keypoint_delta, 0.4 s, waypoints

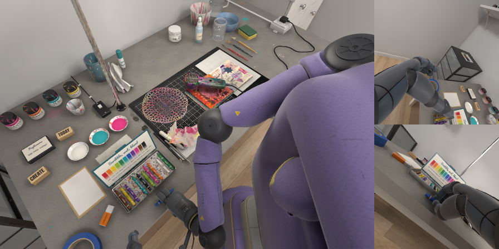R -49 710 129, -30 90 31, -64 -44 63, 3, tips 25 52 96, 26 71 107, 7 71 107. L -110 384 -27, -58 45 68, 63 -29 72, 83, tips 17 11 104, 26 -92 107, 7 -92 107. Camera 713, 2 85 53, 100 -2 0

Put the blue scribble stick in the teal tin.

R510479516477497481478500470t500502499i500496499m500496499 L500500499501500501500499502
